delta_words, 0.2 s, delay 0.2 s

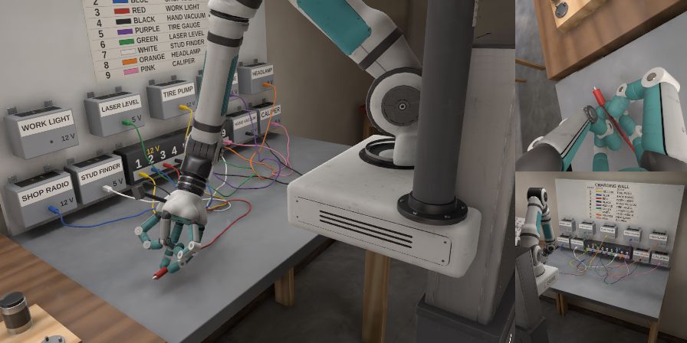R -207 474 740, -32 77 -55, 39 64 67, 20, tips 0 28 99, 25 -8 108, 9 9 144, -9 10 146, -25 -8 109. Base. Camera 526, -2 36 93, 100 5 0

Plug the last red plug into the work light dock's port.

R right 0 close 20t500500500i500500500m492495494r507495495l500500501 B500500500
